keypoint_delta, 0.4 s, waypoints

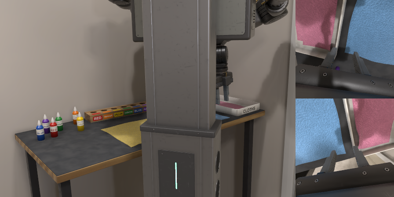R 323 349 1387, 9 99 7, 81 -12 57, 46. L 223 350 1529, 9 99 7, -81 12 -57, 46. Base. Camera 425, -1 23 97, 100 4 0

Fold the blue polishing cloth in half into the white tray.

R424531440476494486478509485 L426531442477494485479509484 B500500500
